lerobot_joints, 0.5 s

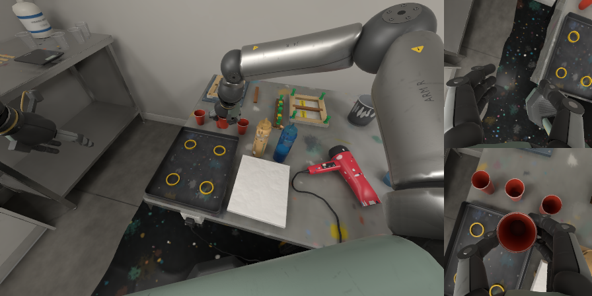R joints 109 24 -119 94 -60 -11 -106, 673 -134 164, 48 -3 -88, -8 -100 -1, 47, tips 0 -34 145, 23 24 147, 0 31 147, -23 22 147. L joints 120 72 -104 118 -78 1 -145, 536 352 266, 40 -9 -91, -21 -98 1, 77, tips 0 48 145, 23 -46 147, 0 -46 147, -23 -46 147. Torso joints 665. Base. Camera 130 -13 646, 62 -12 -78, -19 -98 0
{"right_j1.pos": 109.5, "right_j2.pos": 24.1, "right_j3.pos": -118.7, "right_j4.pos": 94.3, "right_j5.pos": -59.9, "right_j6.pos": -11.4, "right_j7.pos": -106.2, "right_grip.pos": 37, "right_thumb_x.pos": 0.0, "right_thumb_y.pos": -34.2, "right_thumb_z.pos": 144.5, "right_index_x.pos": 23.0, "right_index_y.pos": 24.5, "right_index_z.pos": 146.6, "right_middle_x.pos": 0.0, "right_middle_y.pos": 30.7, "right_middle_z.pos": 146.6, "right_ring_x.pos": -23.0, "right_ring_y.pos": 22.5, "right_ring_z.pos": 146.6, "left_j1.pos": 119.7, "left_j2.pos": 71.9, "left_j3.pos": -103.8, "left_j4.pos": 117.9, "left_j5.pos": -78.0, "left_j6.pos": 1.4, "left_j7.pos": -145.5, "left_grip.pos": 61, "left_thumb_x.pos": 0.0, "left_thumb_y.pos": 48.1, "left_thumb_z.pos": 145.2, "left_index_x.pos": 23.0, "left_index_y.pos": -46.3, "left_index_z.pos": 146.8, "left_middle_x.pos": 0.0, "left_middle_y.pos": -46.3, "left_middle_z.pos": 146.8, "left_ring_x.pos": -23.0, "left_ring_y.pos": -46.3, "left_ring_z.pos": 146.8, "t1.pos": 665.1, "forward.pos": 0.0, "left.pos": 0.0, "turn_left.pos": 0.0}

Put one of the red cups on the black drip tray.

{"right_j1.pos": 107.0, "right_j2.pos": 26.1, "right_j3.pos": -120.4, "right_j4.pos": 111.9, "right_j5.pos": -61.9, "right_j6.pos": -22.4, "right_j7.pos": -92.4, "right_grip.pos": 26, "right_thumb_x.pos": 0.0, "right_thumb_y.pos": -29.1, "right_thumb_z.pos": 143.5, "right_index_x.pos": 23.0, "right_index_y.pos": 21.8, "right_index_z.pos": 145.9, "right_middle_x.pos": 0.0, "right_middle_y.pos": 27.7, "right_middle_z.pos": 146.3, "right_ring_x.pos": -23.0, "right_ring_y.pos": 20.4, "right_ring_z.pos": 146.0, "left_j1.pos": 119.5, "left_j2.pos": 71.9, "left_j3.pos": -103.9, "left_j4.pos": 117.9, "left_j5.pos": -77.8, "left_j6.pos": 1.2, "left_j7.pos": -145.5, "left_grip.pos": 61, "left_thumb_x.pos": 0.0, "left_thumb_y.pos": 48.5, "left_thumb_z.pos": 145.2, "left_index_x.pos": 23.0, "left_index_y.pos": -47.0, "left_index_z.pos": 146.8, "left_middle_x.pos": 0.0, "left_middle_y.pos": -47.0, "left_middle_z.pos": 146.8, "left_ring_x.pos": -23.0, "left_ring_y.pos": -47.0, "left_ring_z.pos": 146.8, "t1.pos": 666.7, "forward.pos": 0.0, "left.pos": 0.0, "turn_left.pos": 0.0}
